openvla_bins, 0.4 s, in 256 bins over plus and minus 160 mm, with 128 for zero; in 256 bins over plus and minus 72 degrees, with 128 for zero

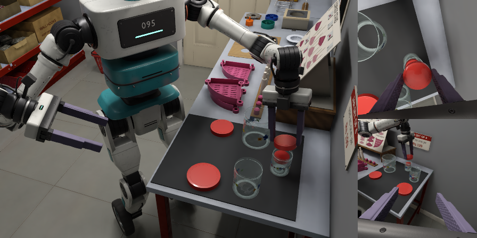R -204 37 825, 90 31 29, 4 61 -79, 91. L 330 61 987, 13 87 47, 85 14 -51, 67. Base. Camera 814, -4 -78 -62

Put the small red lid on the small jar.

128 128 128 128 128 128 182 127 136 137 128 128 128 115 128 128 128
